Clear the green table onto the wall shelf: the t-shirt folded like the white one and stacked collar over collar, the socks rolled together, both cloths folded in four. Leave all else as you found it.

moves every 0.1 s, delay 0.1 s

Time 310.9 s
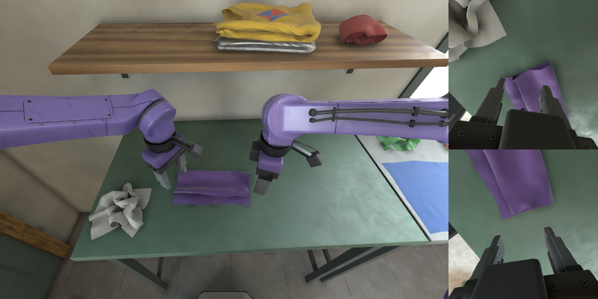C548 R525613322494600498522504597064e599537285 L467617326502600495547503588055e400540282 E500548

R481510508494492500500 L504505503492477502500
R482512508494492500503 L504506503492477502500
R484513506494492500500 L503507503492477502503
R487515505494493500500 L503509502493477502504
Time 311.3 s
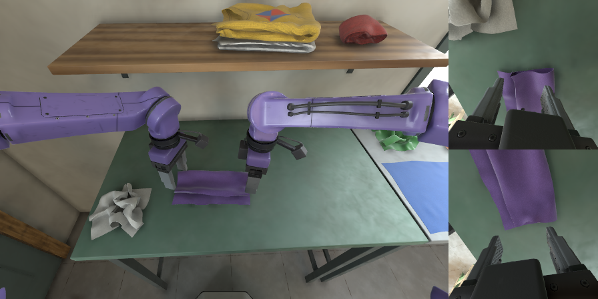C548 R519616324495599490514510599070e592540291 L469618327502599487524512596063e403541285 E500548

R491517503495493500500e488516514 L501512502494479502500
R495521502496494500500 L501516501495482502500
R497523501 L501519501
R499523501499498500503 L501521500498494501500
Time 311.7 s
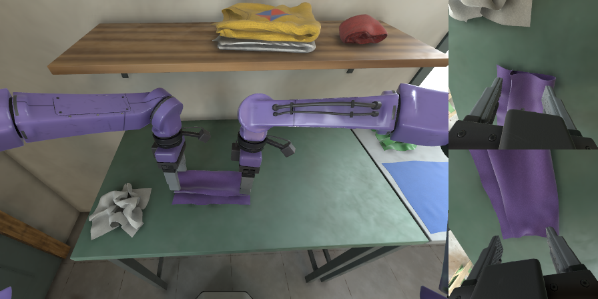C548 R517621325496599485507515599070e589543294 L469621327503598482504518598064e405543287 E500548

R500517500 L500516500
hold
hold
hold
